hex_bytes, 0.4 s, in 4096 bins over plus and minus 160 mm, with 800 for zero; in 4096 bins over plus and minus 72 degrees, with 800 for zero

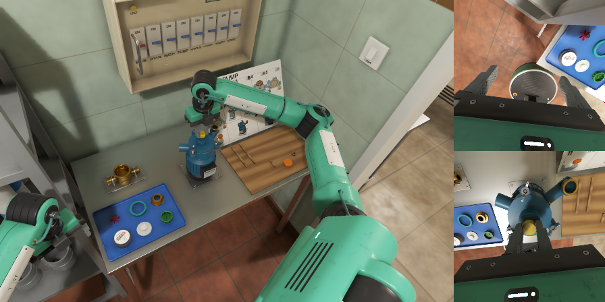R -18 760 702, -1 100 0, 83 1 55, 23. L -352 791 285, 0 100 0, 63 0 78, 110. Base. Camera 996, 7 77 63, 100 -9 0

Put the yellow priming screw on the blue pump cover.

7FC8078387F8808840FFF800800800800800800000800800800
